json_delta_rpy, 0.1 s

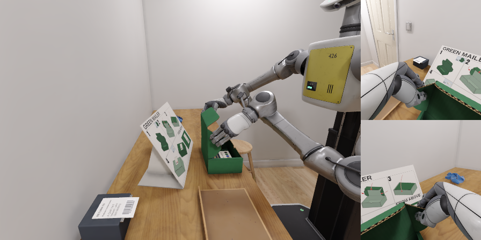R 617 -136 182, 53 42 -74, 65 -76 3, 0, tips 17 42 134, 24 55 135, 6 58 134, -12 59 131. L 613 125 180, 55 -39 -74, -61 -79 -3, 0, tips 17 -42 134, 24 -56 135, 6 -56 135, -11 -58 131. Base. Camera 739 763 468, 1 -95 -31, -100 0 -4

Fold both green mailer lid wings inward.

{"right": {"position": {"x": -4.5, "y": 3.1, "z": -1.1}, "rotation": {"roll": 0.2, "pitch": -0.9, "yaw": -2.4}}, "left": {"position": {"x": -4.8, "y": -3.4, "z": -1.3}, "rotation": {"roll": -0.2, "pitch": -1.1, "yaw": 2.3}}}
